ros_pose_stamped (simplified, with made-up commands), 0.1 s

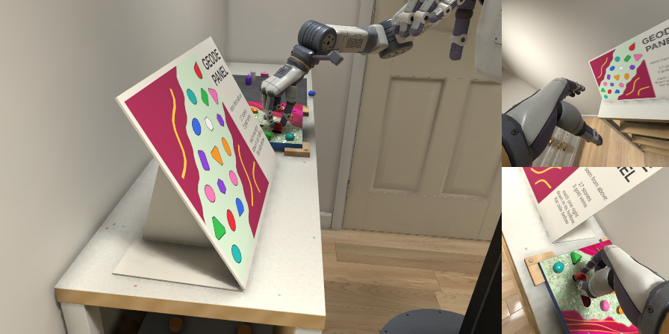R 409 -384 899, 3 0 -100, 99 11 3, 6, tips 16 31 124, 16 60 125, 6 45 63, -10 43 56, -22 42 51. L 381 22 1162, 34 0 -94, -94 -2 -34, 96, tips 15 12 123, 21 -106 124, 4 -106 125, -13 -107 122, -28 -104 102. Base. Camera 832 470 1257, -34 -82 -45, -93 37 2
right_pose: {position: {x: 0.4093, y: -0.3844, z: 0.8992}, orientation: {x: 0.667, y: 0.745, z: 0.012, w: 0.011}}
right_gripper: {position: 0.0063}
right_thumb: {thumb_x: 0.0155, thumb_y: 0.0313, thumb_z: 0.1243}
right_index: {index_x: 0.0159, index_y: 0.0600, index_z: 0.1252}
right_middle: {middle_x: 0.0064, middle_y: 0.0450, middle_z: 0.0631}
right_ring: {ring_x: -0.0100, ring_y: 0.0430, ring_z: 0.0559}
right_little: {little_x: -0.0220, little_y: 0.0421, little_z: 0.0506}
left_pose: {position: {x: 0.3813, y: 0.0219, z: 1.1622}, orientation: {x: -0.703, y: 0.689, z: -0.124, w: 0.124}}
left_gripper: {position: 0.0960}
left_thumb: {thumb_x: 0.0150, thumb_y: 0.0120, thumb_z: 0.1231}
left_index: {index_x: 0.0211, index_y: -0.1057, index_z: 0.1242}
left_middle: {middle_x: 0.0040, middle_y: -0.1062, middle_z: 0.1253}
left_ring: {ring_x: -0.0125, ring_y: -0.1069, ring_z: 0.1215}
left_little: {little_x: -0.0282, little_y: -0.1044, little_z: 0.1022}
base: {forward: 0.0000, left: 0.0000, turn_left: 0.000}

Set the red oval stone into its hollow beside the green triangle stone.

right_pose: {position: {x: 0.4105, y: -0.3848, z: 0.8962}, orientation: {x: 0.664, y: 0.748, z: 0.010, w: 0.005}}
right_gripper: {position: 0.0000}
right_thumb: {thumb_x: 0.0169, thumb_y: 0.0424, thumb_z: 0.1213}
right_index: {index_x: 0.0175, index_y: 0.0499, index_z: 0.1224}
right_middle: {middle_x: 0.0064, middle_y: 0.0451, middle_z: 0.0631}
right_ring: {ring_x: -0.0101, ring_y: 0.0432, ring_z: 0.0558}
right_little: {little_x: -0.0217, little_y: 0.0421, little_z: 0.0505}
left_pose: {position: {x: 0.3814, y: 0.0217, z: 1.1621}, orientation: {x: -0.703, y: 0.689, z: -0.124, w: 0.124}}
